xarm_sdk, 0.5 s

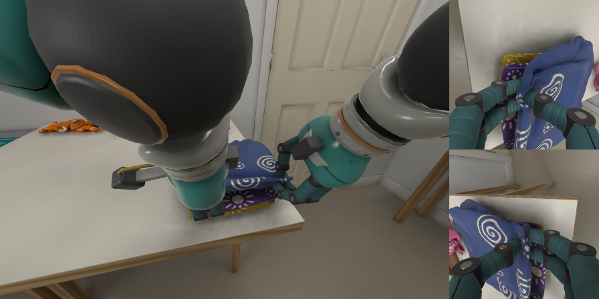R 397 -168 874, 53 10 -84, -85 2 -53, 2, tips 0 -9 143, 12 11 145, -12 10 145. L 401 -31 872, 53 -9 -84, 85 2 53, 0, tips 0 7 142, 12 -9 146, -12 -7 145. Base. Head -12 30. Camera 197 -19 1068, 85 -18 -50, -21 -98 0
right.set_servo_cartesian([396.7, -168.3, 874.4, -148.0, 5.7, -87.9])
right.set_gripper_position(17)
right.move_thumb(0.0, -8.8, 143.2)
right.move_index(11.5, 11.2, 145.2)
right.move_middle(-11.5, 10.4, 145.5)
left.set_servo_cartesian([401.4, -30.9, 872.0, 147.7, 4.8, 88.0])
left.set_gripper_position(0)
left.move_thumb(0.0, 6.8, 142.3)
left.move_index(11.5, -8.8, 145.6)
left.move_middle(-11.5, -6.9, 144.6)
base.move(0.0, 0.0, 0.0)
head.move(-12.0, 30.0)

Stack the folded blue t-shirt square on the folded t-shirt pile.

right.set_servo_cartesian([388.7, -167.6, 863.8, -145.8, 6.0, -87.6])
right.set_gripper_position(0)
right.move_thumb(0.0, 13.2, 130.9)
right.move_index(11.5, -7.5, 136.3)
right.move_middle(-11.5, -7.9, 137.1)
left.set_servo_cartesian([393.5, -31.1, 861.0, 146.0, 4.9, 87.9])
left.move_thumb(0.0, -12.8, 130.5)
left.move_index(11.5, 9.5, 136.3)
left.move_middle(-11.5, 9.3, 136.7)
base.move(0.1, 0.2, 0.0)
